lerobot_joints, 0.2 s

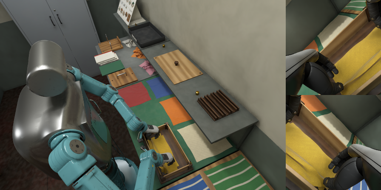R joints 37 54 -78 111 15 -59 75, 386 -236 74, -10 0 -100, 100 0 -10, 23, tips 15 28 124, 21 66 125, 4 66 125. L joints 40 3 -81 84 6 -82 80, 387 -55 74, -9 0 -100, -100 1 9, 23, tips 15 -27 125, 21 -66 126, 4 -66 125. Torso joints 428. Base. Camera 248 -571 1064, 16 66 -73, 93 -36 -12
{"right_j1.pos": 37.2, "right_j2.pos": 53.5, "right_j3.pos": -77.6, "right_j4.pos": 110.9, "right_j5.pos": 14.8, "right_j6.pos": -59.4, "right_j7.pos": 74.9, "right_grip.pos": 24, "right_thumb_x.pos": 15.3, "right_thumb_y.pos": 27.7, "right_thumb_z.pos": 124.1, "right_index_x.pos": 21.4, "right_index_y.pos": 66.0, "right_index_z.pos": 125.5, "right_middle_x.pos": 4.0, "right_middle_y.pos": 65.9, "right_middle_z.pos": 125.3, "left_j1.pos": 39.9, "left_j2.pos": 3.0, "left_j3.pos": -80.8, "left_j4.pos": 84.1, "left_j5.pos": 6.0, "left_j6.pos": -81.7, "left_j7.pos": 79.8, "left_grip.pos": 24, "left_thumb_x.pos": 15.1, "left_thumb_y.pos": -27.3, "left_thumb_z.pos": 124.7, "left_index_x.pos": 21.2, "left_index_y.pos": -65.6, "left_index_z.pos": 125.5, "left_middle_x.pos": 4.4, "left_middle_y.pos": -66.0, "left_middle_z.pos": 125.1, "t1.pos": 427.8, "forward.pos": 0.0, "left.pos": 0.0, "turn_left.pos": 0.0}

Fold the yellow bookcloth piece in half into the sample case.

{"right_j1.pos": 37.5, "right_j2.pos": 55.6, "right_j3.pos": -76.2, "right_j4.pos": 115.6, "right_j5.pos": 12.9, "right_j6.pos": -61.5, "right_j7.pos": 76.0, "right_grip.pos": 24, "right_thumb_x.pos": 15.3, "right_thumb_y.pos": 27.8, "right_thumb_z.pos": 124.1, "right_index_x.pos": 21.1, "right_index_y.pos": 66.3, "right_index_z.pos": 125.2, "right_middle_x.pos": 3.9, "right_middle_y.pos": 65.7, "right_middle_z.pos": 125.3, "left_j1.pos": 41.3, "left_j2.pos": 3.7, "left_j3.pos": -81.1, "left_j4.pos": 88.9, "left_j5.pos": 4.0, "left_j6.pos": -85.7, "left_j7.pos": 80.5, "left_grip.pos": 24, "left_thumb_x.pos": 15.2, "left_thumb_y.pos": -27.1, "left_thumb_z.pos": 124.7, "left_index_x.pos": 21.2, "left_index_y.pos": -66.1, "left_index_z.pos": 125.5, "left_middle_x.pos": 4.5, "left_middle_y.pos": -66.5, "left_middle_z.pos": 125.6, "t1.pos": 428.3, "forward.pos": 0.1, "left.pos": 0.0, "turn_left.pos": 0.0}
